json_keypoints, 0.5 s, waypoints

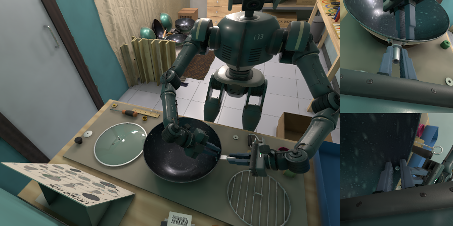R 561 0 93, -24 80 -54, -58 33 75, 15. L 580 68 105, 0 -90 -43, -100 0 -1, 14. Base. Camera 1004 55 748, -63 -35 -69, -40 91 -10
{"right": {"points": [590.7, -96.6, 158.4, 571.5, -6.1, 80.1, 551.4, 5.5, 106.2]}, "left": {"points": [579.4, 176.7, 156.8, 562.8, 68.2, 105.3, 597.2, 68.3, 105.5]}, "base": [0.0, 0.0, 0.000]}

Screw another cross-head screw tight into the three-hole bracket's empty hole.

{"right": {"points": [590.3, -96.2, 158.9, 568.7, -4.2, 83.7, 553.2, 4.8, 104.1]}, "left": {"points": [579.4, 176.9, 155.3, 569.8, 67.8, 105.2, 589.8, 67.9, 105.2]}, "base": [0.0, -0.1, 0.000]}
